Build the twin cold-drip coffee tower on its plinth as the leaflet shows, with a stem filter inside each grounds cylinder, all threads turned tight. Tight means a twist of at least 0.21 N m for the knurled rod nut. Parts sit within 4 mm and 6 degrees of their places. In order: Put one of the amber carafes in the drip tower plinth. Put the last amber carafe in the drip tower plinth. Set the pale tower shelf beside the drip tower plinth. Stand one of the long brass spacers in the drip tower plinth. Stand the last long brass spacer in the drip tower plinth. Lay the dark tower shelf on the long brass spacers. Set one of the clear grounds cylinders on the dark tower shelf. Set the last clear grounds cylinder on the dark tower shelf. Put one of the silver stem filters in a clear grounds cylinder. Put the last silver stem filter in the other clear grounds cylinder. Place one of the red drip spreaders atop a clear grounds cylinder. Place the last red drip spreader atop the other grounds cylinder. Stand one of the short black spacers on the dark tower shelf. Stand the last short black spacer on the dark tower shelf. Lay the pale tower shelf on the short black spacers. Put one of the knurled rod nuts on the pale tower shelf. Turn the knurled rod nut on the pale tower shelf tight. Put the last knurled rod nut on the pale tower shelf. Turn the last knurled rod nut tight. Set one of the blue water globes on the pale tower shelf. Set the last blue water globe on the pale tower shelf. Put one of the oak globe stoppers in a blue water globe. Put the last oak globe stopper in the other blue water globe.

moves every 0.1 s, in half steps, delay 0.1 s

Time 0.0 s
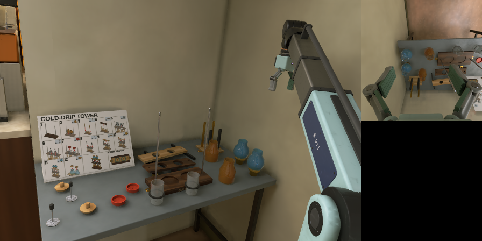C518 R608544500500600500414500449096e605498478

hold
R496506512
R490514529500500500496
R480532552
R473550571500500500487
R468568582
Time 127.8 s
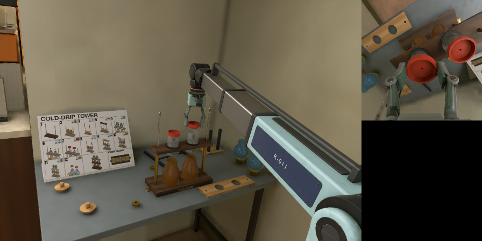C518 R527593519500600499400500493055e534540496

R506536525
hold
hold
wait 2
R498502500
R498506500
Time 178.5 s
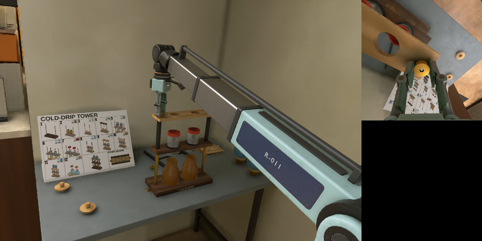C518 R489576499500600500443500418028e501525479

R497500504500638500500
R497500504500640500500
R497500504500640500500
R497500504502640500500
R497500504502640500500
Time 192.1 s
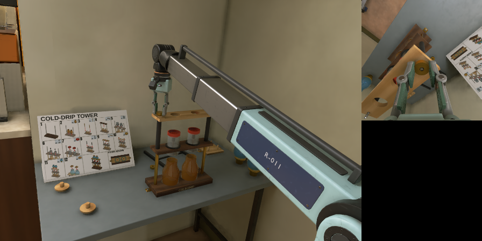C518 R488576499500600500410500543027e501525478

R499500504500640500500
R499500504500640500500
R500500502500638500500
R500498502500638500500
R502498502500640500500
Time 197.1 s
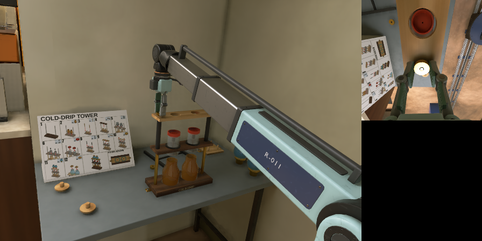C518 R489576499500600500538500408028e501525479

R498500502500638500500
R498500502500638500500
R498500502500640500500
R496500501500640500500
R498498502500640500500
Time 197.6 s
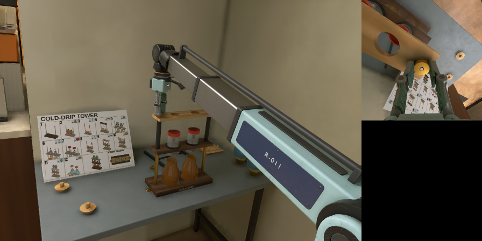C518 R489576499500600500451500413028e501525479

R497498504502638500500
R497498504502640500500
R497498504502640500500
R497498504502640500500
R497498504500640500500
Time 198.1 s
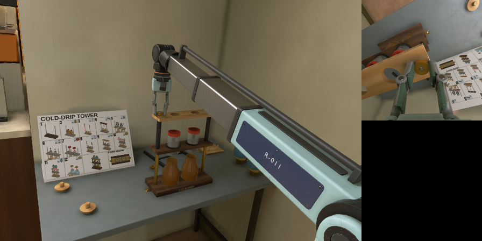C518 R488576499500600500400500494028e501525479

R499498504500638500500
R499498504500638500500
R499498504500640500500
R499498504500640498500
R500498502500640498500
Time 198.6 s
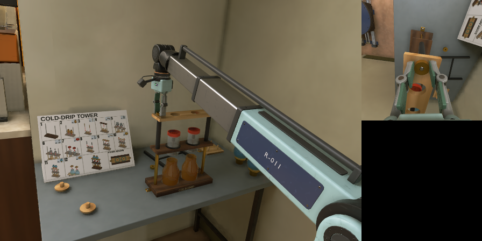C518 R488576499500600500441500581028e501525479

R500498502500640498500
R502498502500640500500
R502498502500640500500
R502498502500624500510
R502498500500550500500
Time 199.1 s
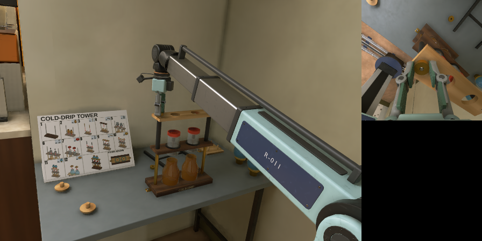C518 R488576499500600500537500593028e501525479

R500498500500464500500
R500498500500400500500
R498500500500372500500
R500500500500362500500
R500500500500360500500
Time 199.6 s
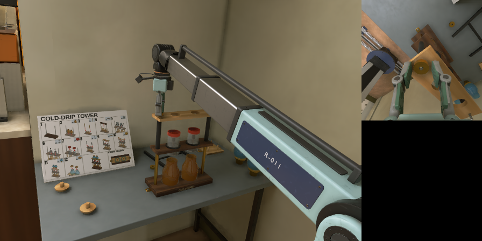C518 R488575500500600500491500600038e501525479

R500500500500360500500
R500500500500360500500
R500500500500360500500
R500500500500360500500
R500500500500360500500
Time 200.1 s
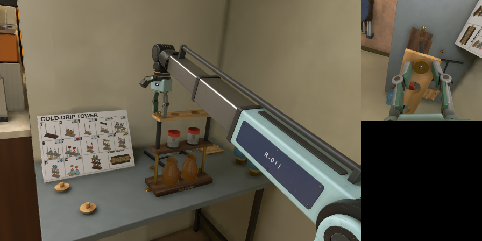C518 R488575500500600500411500545038e501525479

R500500500500368500500
R500500500500406500500
R500500500500448500500
hold
hold
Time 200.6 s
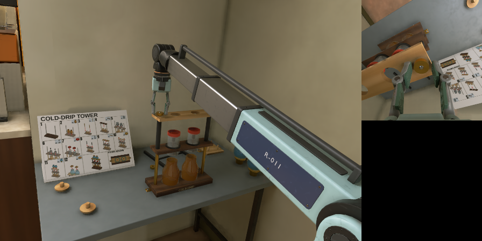C518 R488575500500600500401500485038e501525479

hold
hold
R500500500500508500461
R500500500500516500500
R500500500500534500500
R500500500500550500500
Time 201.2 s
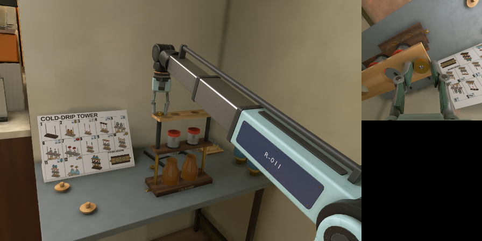C518 R488575500500600500400500493029e501525479

R500500500500562500500
R500500500500566500500
R498500500500568500500
R498500500500566500500
R498500500500554500500
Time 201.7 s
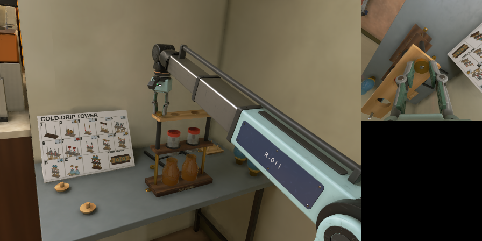C518 R489575500500600500407500538029e501525479

R498500500500540500500
R498500500500530500500
R498500500500526500500
R500500500500498500500
hold
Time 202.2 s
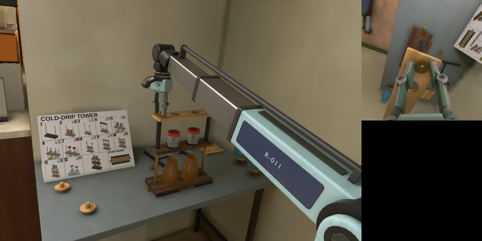C518 R489575500500600500418500557029e501525479

hold
hold
hold
R500500500500512500500
R500500500500526500500
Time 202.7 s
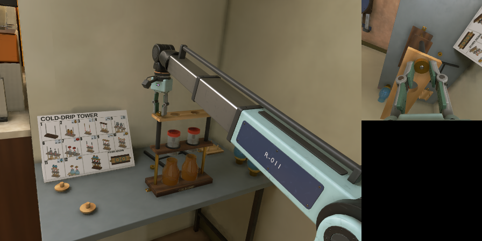C518 R489575500500600500416500554029e501525479

R500500500500536500500
R500500500500536500500
R500500500500526500500
hold
hold
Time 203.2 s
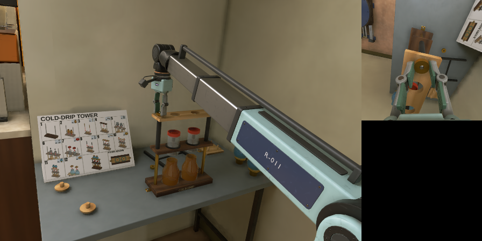C518 R489575500500600500427500569029e501525479

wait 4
R500502500
hold
hold
R500502500500518500500
R500502500500534500500
R500502500500542500500
R500502500500540500500
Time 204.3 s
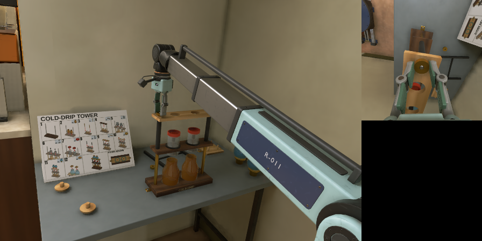C518 R489575500500600500434500575028e501525479

R498502500500526500500
hold
R500502502500506500500
hold
hold
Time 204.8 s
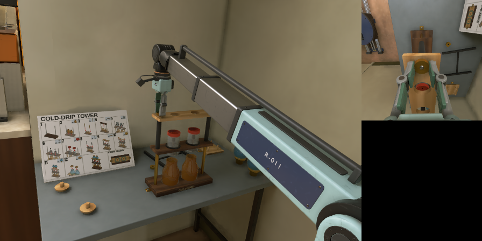C518 R489576499500600500448500585027e501525479

R500502502500502500514
hold
hold
hold
R500498498
hold
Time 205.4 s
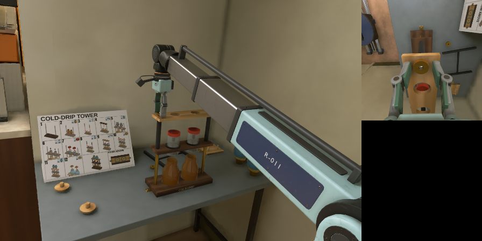C518 R489576500500600500448500586041e501525479

hold
hold
R500478500
R496456499
R479434493
R458430486500500500503
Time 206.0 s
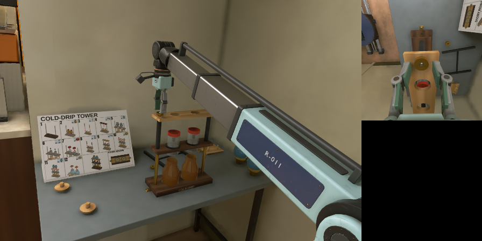C518 R488571499500600500448500586041e501522479

R433456474498490502500
R418490466497480504506
R418526464495468507500
R428546469495460507500
R441560473493456509500
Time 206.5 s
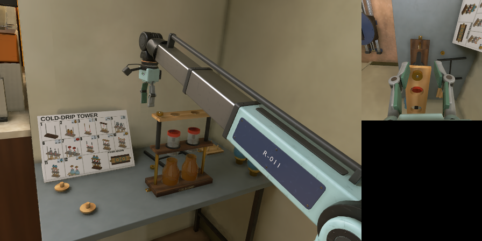C518 R473568493498600498436500577047e488518475

R451564479491454509503
R460566482491452509500
R466568487491452507500
R471568492491452507500
R473568494489454506500
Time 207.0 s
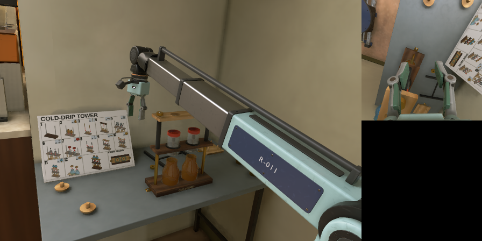C518 R464582489494599490414500551050e482530476

R478566497489454504500
R480566497489454504500
R484566500490452503500
R488566502490452503500
R489566506490452503500
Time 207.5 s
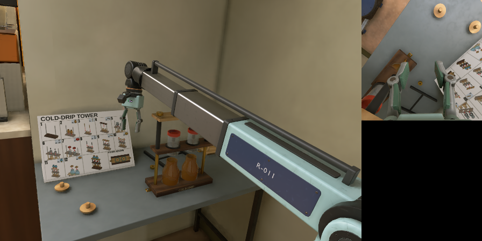C518 R460596489497598481402501519050e477543480

R493564509488454502500
R494562511488454500500
R496562514488454498500
R498562516490452499500
R500560516490452499500
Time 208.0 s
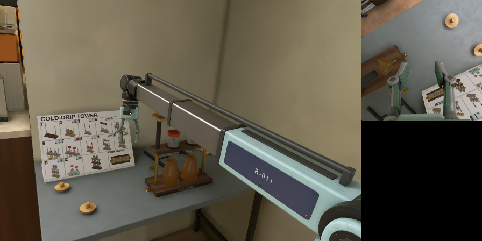C518 R459608491504596473401500488050e472553486

R503560519488452496500
R505558523488454496500
R506558525491454495500
R508556527491454495500
R510554530491452495500
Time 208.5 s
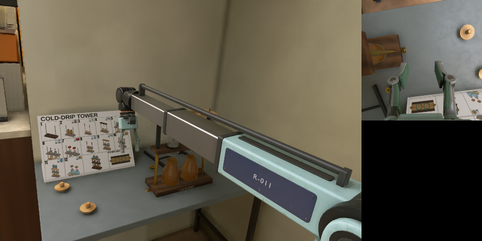C518 R460620496516594469411500455050e466566493

R510554532491452493500
R511550536491452493500
R515548537491452493500
R516548541493454491500
R518548543493454491500
